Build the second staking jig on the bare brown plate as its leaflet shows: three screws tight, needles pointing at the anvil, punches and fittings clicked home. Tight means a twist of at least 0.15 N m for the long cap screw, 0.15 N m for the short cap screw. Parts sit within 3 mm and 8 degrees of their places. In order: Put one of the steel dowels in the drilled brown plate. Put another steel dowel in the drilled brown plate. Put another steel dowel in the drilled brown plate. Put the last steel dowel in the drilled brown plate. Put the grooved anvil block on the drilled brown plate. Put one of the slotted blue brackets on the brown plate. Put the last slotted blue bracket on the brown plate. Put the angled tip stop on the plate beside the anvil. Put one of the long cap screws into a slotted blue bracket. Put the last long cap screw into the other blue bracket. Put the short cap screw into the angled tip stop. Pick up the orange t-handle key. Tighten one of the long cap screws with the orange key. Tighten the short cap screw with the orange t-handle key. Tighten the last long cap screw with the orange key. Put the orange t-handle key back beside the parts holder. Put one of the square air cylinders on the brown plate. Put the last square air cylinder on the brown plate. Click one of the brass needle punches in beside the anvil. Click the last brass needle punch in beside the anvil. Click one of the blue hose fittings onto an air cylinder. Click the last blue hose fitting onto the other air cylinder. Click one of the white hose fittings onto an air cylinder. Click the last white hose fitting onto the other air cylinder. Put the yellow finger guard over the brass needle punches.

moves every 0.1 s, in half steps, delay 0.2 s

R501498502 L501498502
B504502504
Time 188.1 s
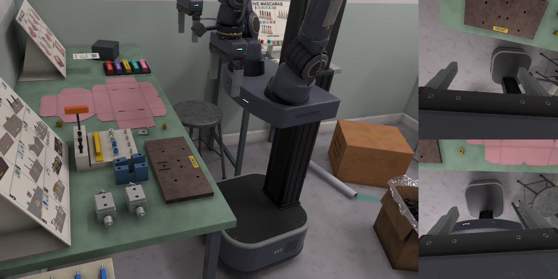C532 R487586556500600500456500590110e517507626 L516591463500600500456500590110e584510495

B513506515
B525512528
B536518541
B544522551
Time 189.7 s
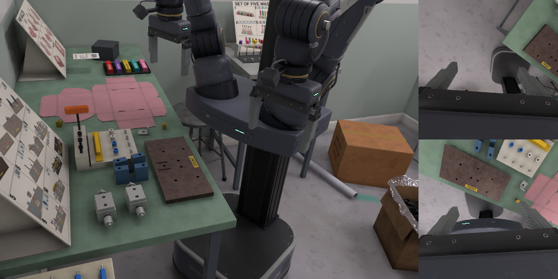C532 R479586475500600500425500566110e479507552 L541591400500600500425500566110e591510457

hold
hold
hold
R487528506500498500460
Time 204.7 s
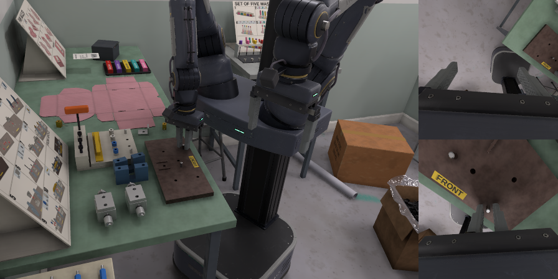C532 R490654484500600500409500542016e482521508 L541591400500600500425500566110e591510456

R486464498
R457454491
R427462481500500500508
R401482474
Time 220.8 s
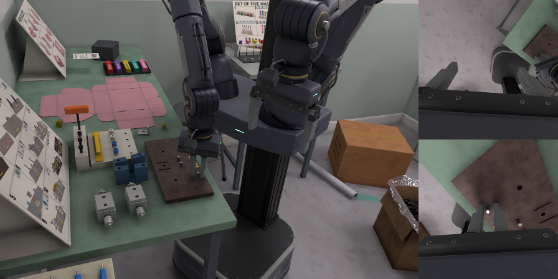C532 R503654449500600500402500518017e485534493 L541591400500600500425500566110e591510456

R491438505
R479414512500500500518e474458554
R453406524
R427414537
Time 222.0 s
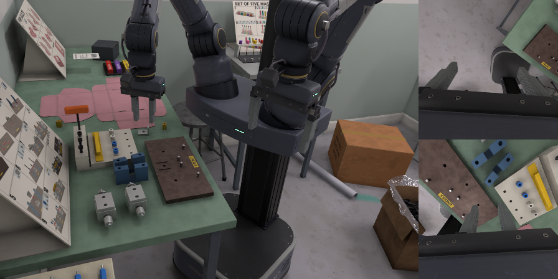C532 R460623469501600500402501519035e465517530 L541591400500600500425500566110e591510456

R384498556
R384498556
R385500555
R383500555
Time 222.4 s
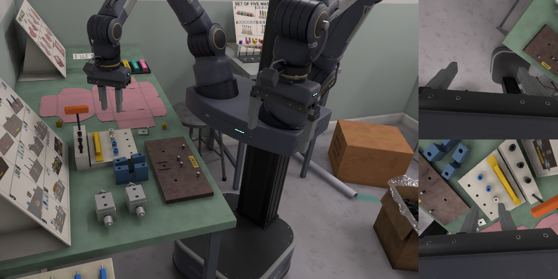C532 R437622479501600500402501519035e459518540 L541591400500600500425500566110e591510456

R387500554
R384500556500502503500
R384502556
R387506554
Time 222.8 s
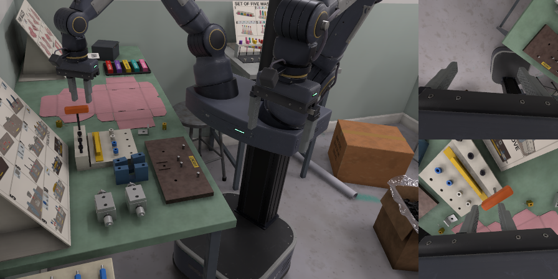C532 R411622491501600500402501519035e452523544 L541591400500600500425500566110e591510456

R385514555
R389522552
R390532551
R398546548
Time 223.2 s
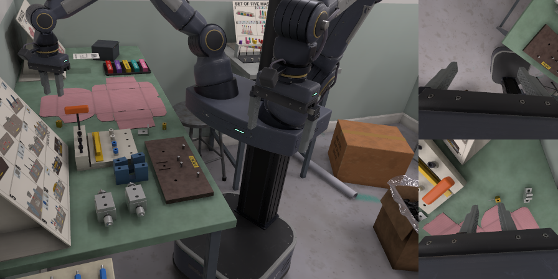C532 R383625505501600500402501519035e442531546 L540591400500600500425500566110e591510456

R411570542501502502500
R428588534
R458582521
R482568509
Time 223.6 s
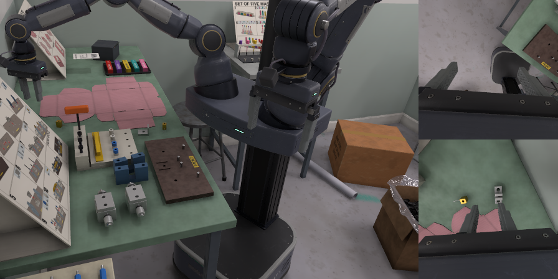C532 R361637515501600500402501520035e430550545 L540591400500600500425500566110e591510456

R496538501
R502514499
R503502500
hold
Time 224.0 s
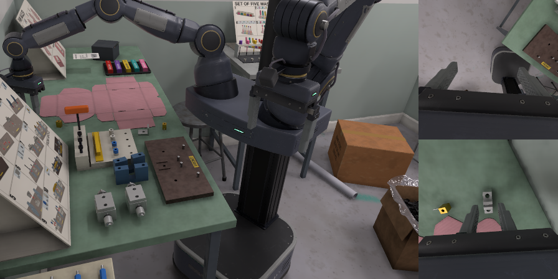C532 R357650517500600500402500520035e425562544 L540591400500600500425500566110e591510456

hold
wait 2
R503496498
hold
hold
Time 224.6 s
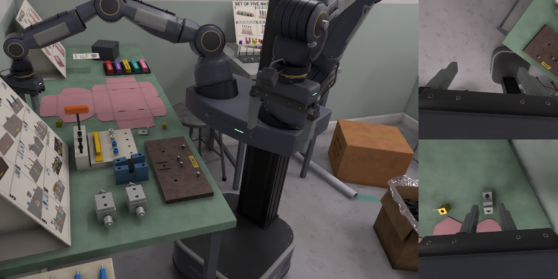C532 R357650517500600500402500520035e425562544 L540591400500600500425500566110e591510456

hold
R502520503
R502538503500502500500
R501538502
R501524502
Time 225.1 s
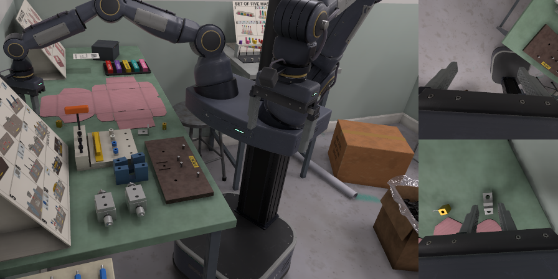C532 R357651516500600500402500520035e425563543 L540591400500600500425500566110e591510456

R503512500
R503502500
hold
R501498502500500500465
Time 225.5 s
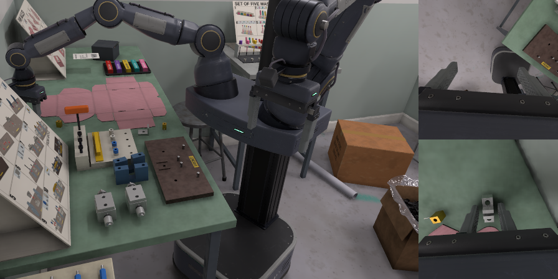C532 R357658517500600500402500521035e424567543 L540591400500600500425500566110e591510456

hold
R503498500
hold
hold
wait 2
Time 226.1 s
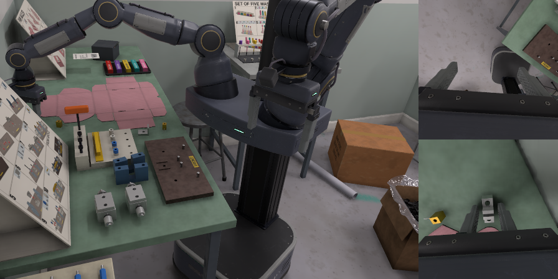C532 R357658516500600500402500521035e424567543 L540591400500600500425500566110e591510456

hold
hold
hold
hold
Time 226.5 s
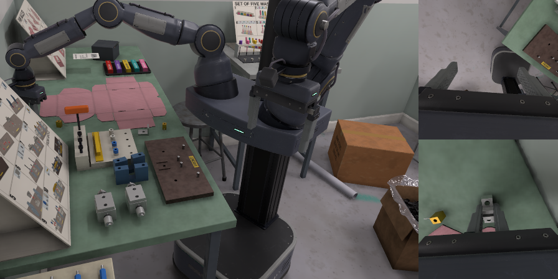C532 R357658516500600500402500521018e424567543 L540591400500600500425500566110e591510456

hold
R501486502
R503468500
R509438498498498501500
R519410495498494501500
R542396485500492500500
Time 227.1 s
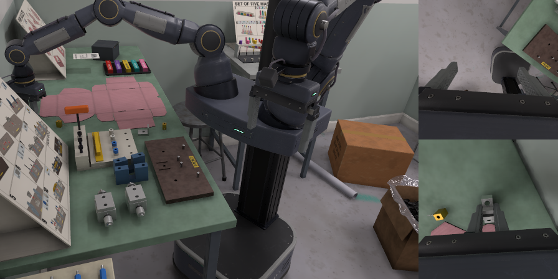C532 R357654516500600500402500521018e424565543 L540591400500600500425500566110e591510456

R564396475502490499500
R585412469502490499500e548410516
R600430462499488498500
R607448458499488498500
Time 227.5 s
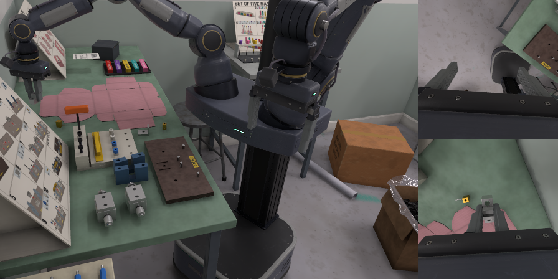C532 R368632512499600500401499515018e431547545 L540591400500600500425500566110e591510456

R615458455500488500500
R621468453502486499500
R624476453500486497500
R619484454499486498500
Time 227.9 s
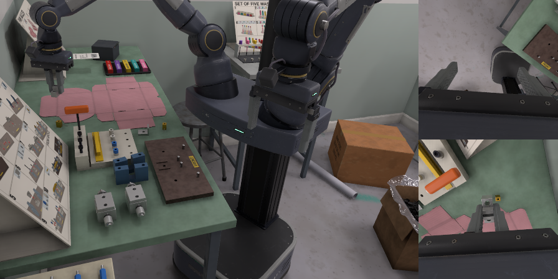C532 R391622503499600500400499506018e444529549 L540591400500600500425500566110e591510456

R621490453499486498500
R621494453500486500500
R619496454500486500500
R619498454499486498500
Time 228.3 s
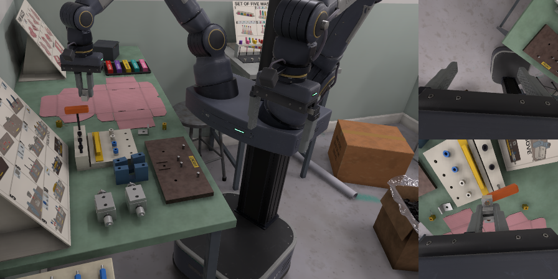C532 R418619492500600500400500495018e454520549 L541591400500600500425500566110e591510456

R624500453500486497500
R619504454500488500500
R619508454500488500500
R618514455500486500500
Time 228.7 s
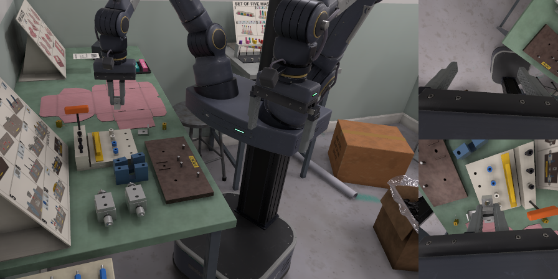C532 R444619482500600500401500484018e460516545 L541591400500600500425500566110e591510456

R619524454499486498500
R612536458499488498500
R607550458499490498500
R592572465500490500500
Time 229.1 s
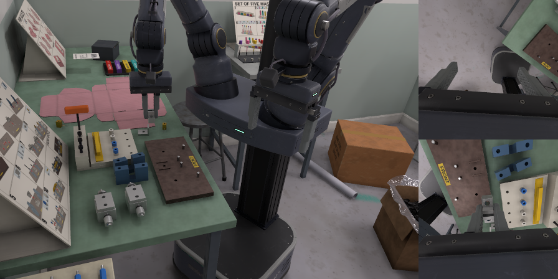C532 R470623471500600500403500475018e465516535 L541591400500600500425500566110e591510456

R573588473500490500500
R543582486499492498500
R519566495
R504538502
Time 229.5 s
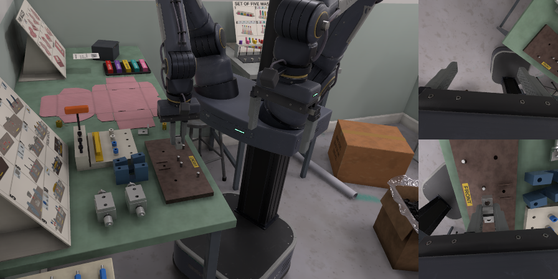C532 R487638464499600500405500468018e469522515 L541591400500600500425500566110e591510456

R500516503
hold
R498498501500498500500
hold
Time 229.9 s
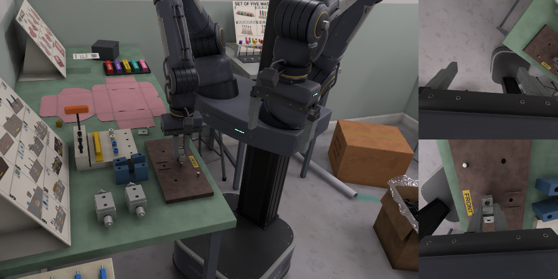C532 R489648463500600500406500467018e470527508 L541591400500600500425500566110e591510456

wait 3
R498500504
R499500506
hold
R500498503
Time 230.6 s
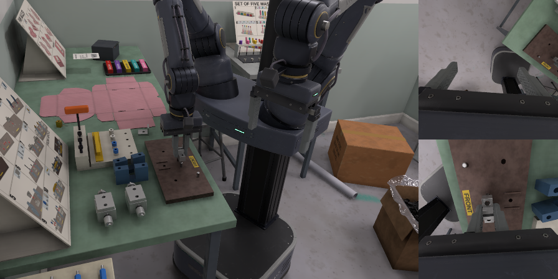C532 R489648463500600500406500466018e470527508 L541591400500600500425500566110e591510456

hold
hold
R500504500500502500500
R502510499
R500512500
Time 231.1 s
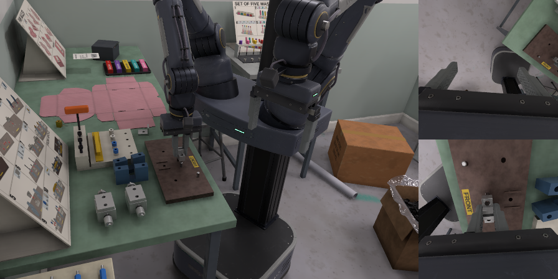C532 R489648464500600500406500466018e470527508 L541591400500600500425500566110e591510456

R498512501
R500514503
R501514502
R501514502
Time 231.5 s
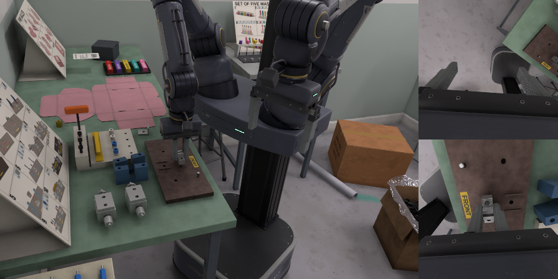C532 R489651463500600500406500467018e470528506 L541591400500600500425500566110e591510456

R501512502
hold
hold
R500500503
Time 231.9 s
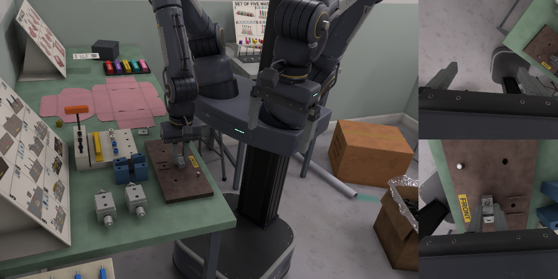C532 R489654463500600500406500467018e471530503 L541591400500600500425500566110e591510456

R500500503500500500515
R500500503500500500510
hold
hold
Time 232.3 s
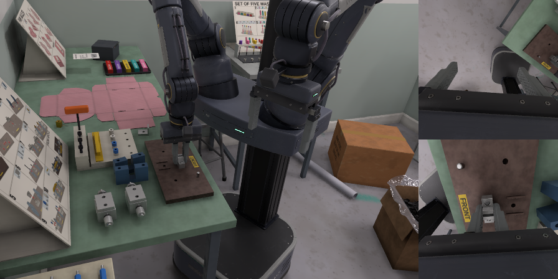C532 R489654463500600500406500467018e471530503 L541591400500600500425500566110e591510456

R500496503
R500472503
R498446501498504501500
R489444499498522501500
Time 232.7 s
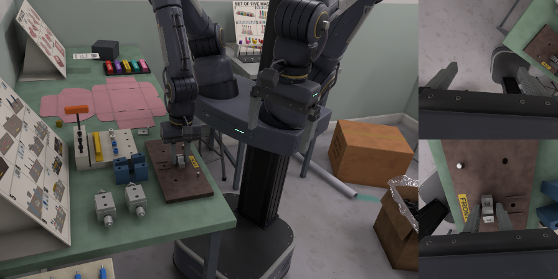C532 R489653463500600500406500467028e471530503 L541591400500600500425500566110e591510456

R475456497500540500508
R459472497500556500500e490490523
R451484496500564500500
R447494494500568500500
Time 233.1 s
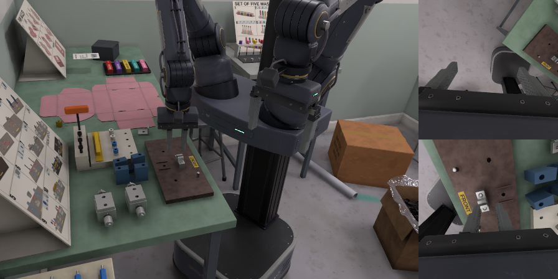C532 R486643463500600500402499482028e471524511 L541591400500600500425500566110e591510456

R449498497500566500500
R449500497500566500500
R448500495500566500500
R447502494500566500500
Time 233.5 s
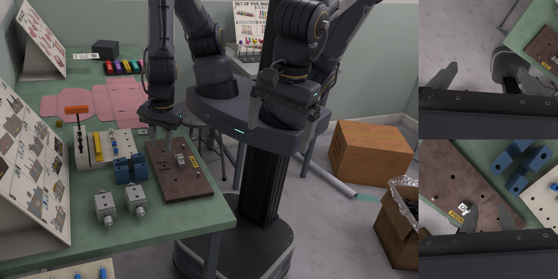C532 R473641461500600500408500538036e469524513 L541591400500600500425500566110e591510456

R445504495500564500500
R455510498498552501500
R466512499498536501500
R482508499500518500500
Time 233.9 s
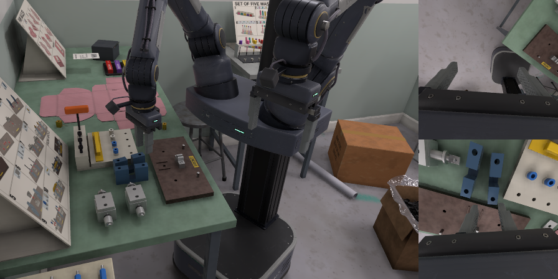C532 R462642460500600501436499577036e469525512 L541591400500600500425500566110e591510456

R494506502
R501502502
hold
hold
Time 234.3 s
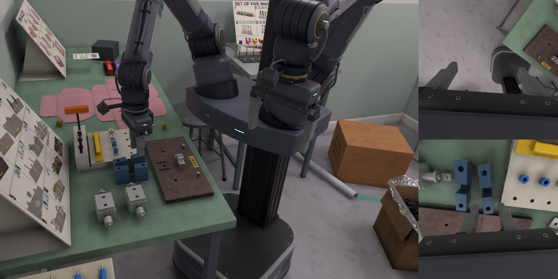C532 R458644460500600501446499584036e468526510 L541591400500600500425500566110e591510456

R501522502
R501544502497498500500
R500542500
R498528501
R500514503
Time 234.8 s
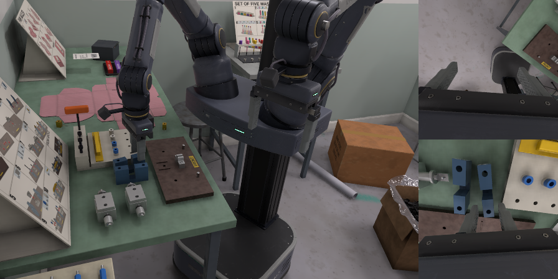C532 R459649459500600500446500584036e467529508 L541591400500600500425500566110e591510456

hold
hold
R501498502500500500464
hold
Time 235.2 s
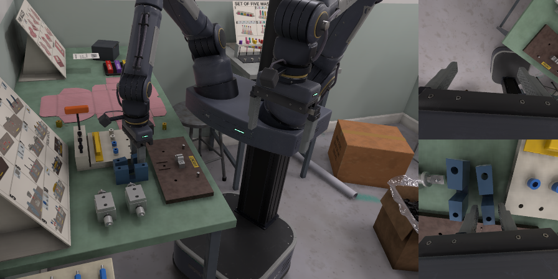C532 R459653459500600499445500584036e466531506 L541591400500600500425500566110e591510456

R500500503
R500500503
hold
hold
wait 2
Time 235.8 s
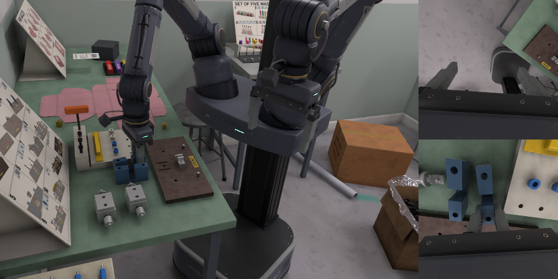C532 R459653459500600500445500584020e466531505 L541591400500600500425500566110e591510456

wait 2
R501472502
R503444500
R512422496498504501500
R532414492498508501500
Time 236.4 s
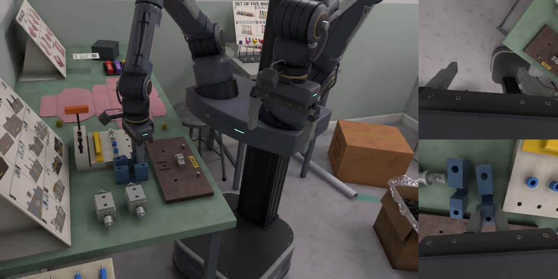C532 R459650459500600500446500584020e467530506 L541591400500600500425500566110e591510456

R566426483498510501500
R597448477500514500500
R611474473500516500500
R617490471500516500500
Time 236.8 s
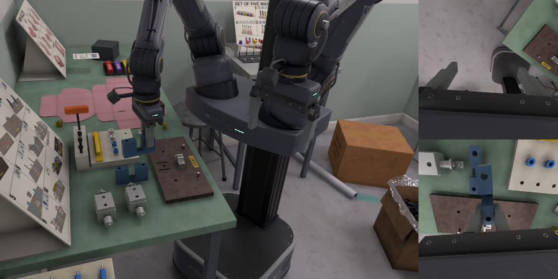C532 R469635457500600500451500587020e473522513 L541591400500600500425500566110e591510456

R613510472500514500500
R604526474498514501500
R572538484498510501500
R539542492498506501500
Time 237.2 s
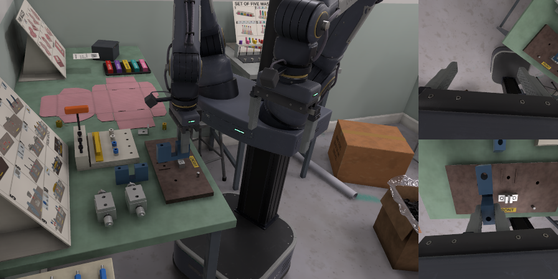C532 R491634451500600501461500592020e488521507 L541591400500600500425500566110e591510456

R512528499
R501508502
hold
hold
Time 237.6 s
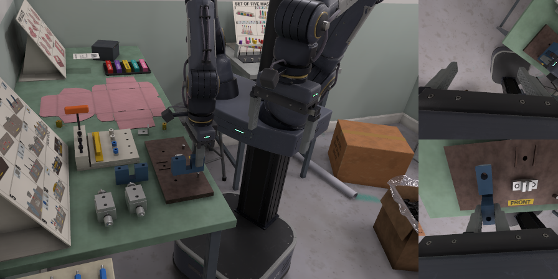C532 R502643448500600500466500594020e495525499 L541591400500600500425500566110e591510456

hold
R498502504500502500500
R497508505
R497512505
R500510503
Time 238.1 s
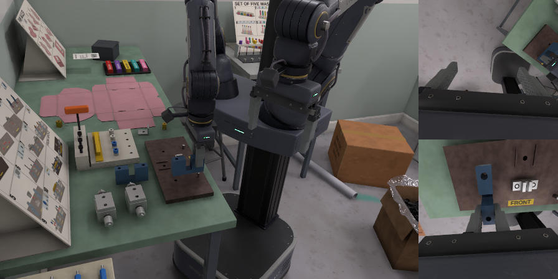C532 R502644448500600500466500594020e495525499 L541591400500600500425500566110e591510456

R500510503
R500510503
R500512503
R498510501498500501500
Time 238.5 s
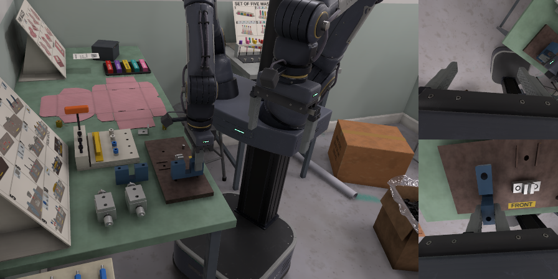C532 R502647448500600500466500594020e495527497 L541591400500600500425500566110e591510456

R498504501
hold
hold
R500496503
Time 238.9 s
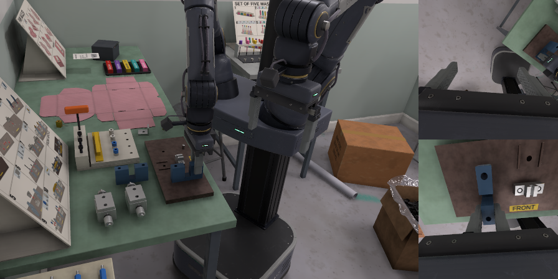C532 R501649448500600500466500594020e495528496 L541591400500600500425500566110e591510456

hold
L500498503
hold
R500498503500500500515
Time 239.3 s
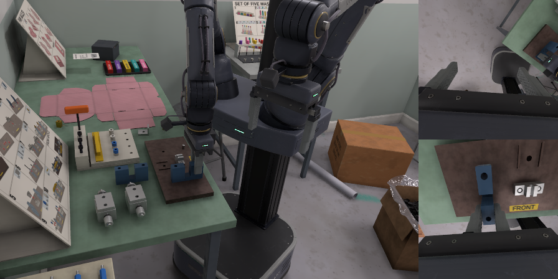C532 R501649448500600500466500594020e495528496 L541591400500600500425500566110e591510456

R500498503500500500511
hold
hold
hold
hold
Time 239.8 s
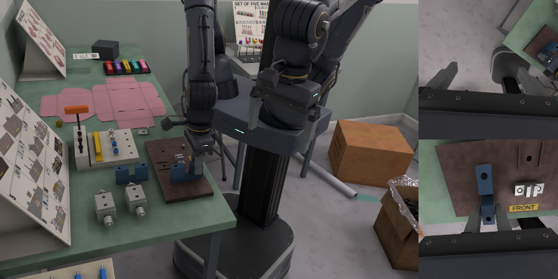C532 R501649448500600500466500594030e495528496 L541591400500600500425500566110e591510456

R500488503
R498460501
R488440501
R463444501
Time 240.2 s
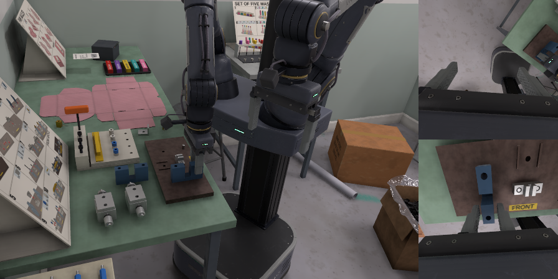C532 R501647448500600500466500594031e495528496 L541591400500600500425500566110e591510456

R432462501500502500505
R405490499
R389510498
R385518499
